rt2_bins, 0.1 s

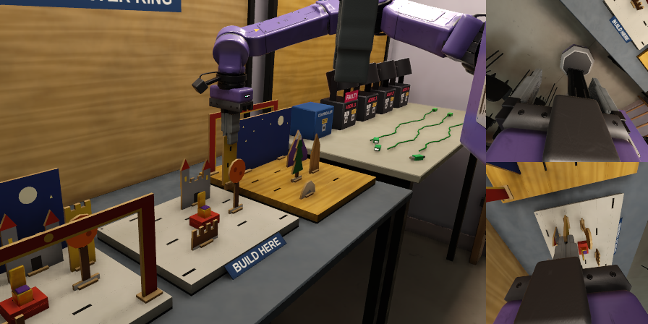R 596 -278 1006, -1 0 -100, -88 48 0, 4. L 369 210 1241, 0 0 -100, 0 -100 0, 94. Base. Camera 395 660 1283, 17 -93 -33, -98 -19 4

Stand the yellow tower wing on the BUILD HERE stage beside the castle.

0 128 129 124 128 128 128 255 128 128 128 128 128 128 0 128 128 128
